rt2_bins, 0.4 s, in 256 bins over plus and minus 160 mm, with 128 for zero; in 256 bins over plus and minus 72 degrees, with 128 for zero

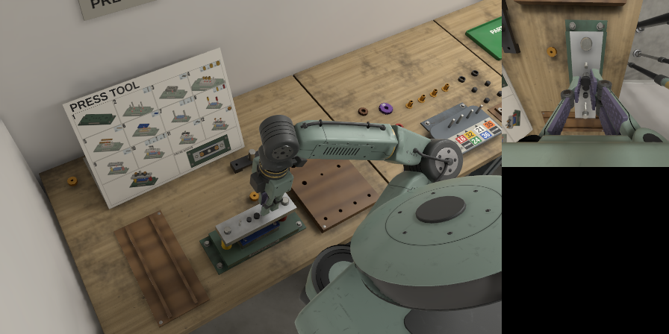R 486 -46 1004, 0 0 -100, -99 16 0, 15. Base. Camera 135 382 1931, 40 -41 -82, -65 -76 6

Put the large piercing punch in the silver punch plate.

0 128 128 111 128 128 128 254 128 128 128
